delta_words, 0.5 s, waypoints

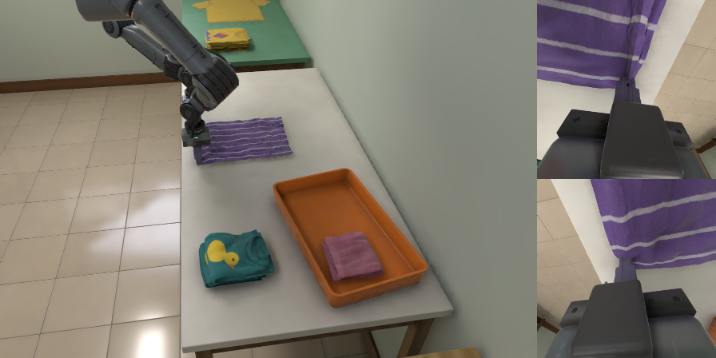R -248 919 1246, 0 100 0, 99 1 16, 0. L -283 919 1483, 0 100 0, -99 0 -15, 3. Base. Camera 933, 0 63 78, 100 0 0

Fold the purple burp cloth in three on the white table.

R right 4 down 2 tipaway 0 open 1 L right 3 down 3 away 1 tipaway 0 open 3 B500501500
